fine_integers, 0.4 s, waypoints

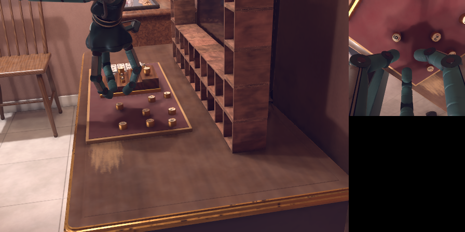R 209 -292 832, 2 -3 -100, -59 -81 1, 29, tips 0 -22 152, 19 11 152, -20 12 152. Base. Camera -482 -825 1143, 80 45 -41, 47 -88 -5
20889,-29167,83198,29704,-9617,393,2850,0,-2223,15205,1928,1113,15204,-2005,1158,15202,0,0,0

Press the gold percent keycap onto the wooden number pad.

15086,-34265,81395,30565,-6275,225,2829,0,-2231,15204,1920,1151,15200,-2095,1206,15191,-25,0,1
